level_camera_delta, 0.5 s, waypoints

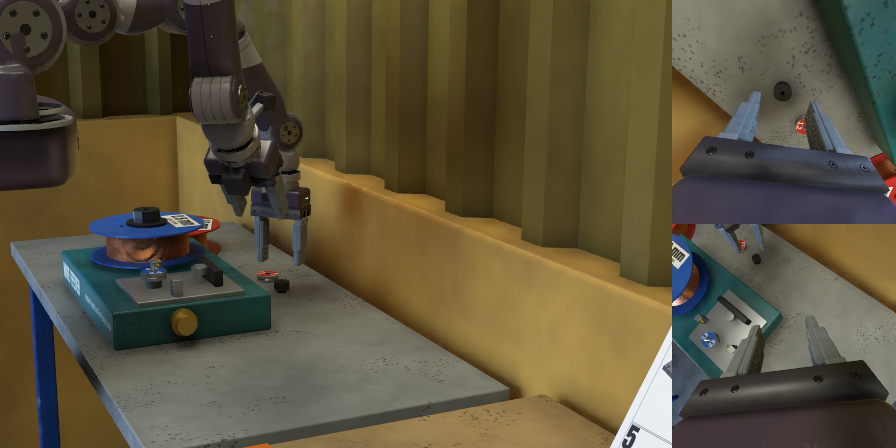R -110 310 1509, 19 77 62, 95 1 -30, 54. L -97 461 1807, -1 100 0, -93 -1 37, 60. Base. Camera 527, 0 22 98, 100 0 0

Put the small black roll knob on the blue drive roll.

R500500500 L502511501501497498500 B500500500
